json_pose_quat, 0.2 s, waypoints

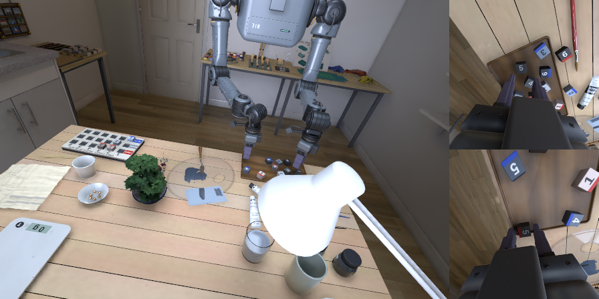R 409 -16 33, -1 0 -100, 100 -4 -1, 38. L 468 207 71, 1 0 -100, 83 -56 1, 38. Base. Camera 1199 -117 616, -80 0 -59, -10 99 13
{"right": {"position": [0.409, -0.016, 0.033], "rotation": [0.002, -0.720, -0.694, 0.002], "gripper": 0.038}, "left": {"position": [0.468, 0.207, 0.071], "rotation": [0.003, 0.885, 0.466, 0.002], "gripper": 0.038}, "base": [0.000, 0.000, 0.000]}

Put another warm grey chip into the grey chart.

{"right": {"position": [0.409, -0.016, 0.027], "rotation": [0.001, -0.720, -0.694, 0.001]}}
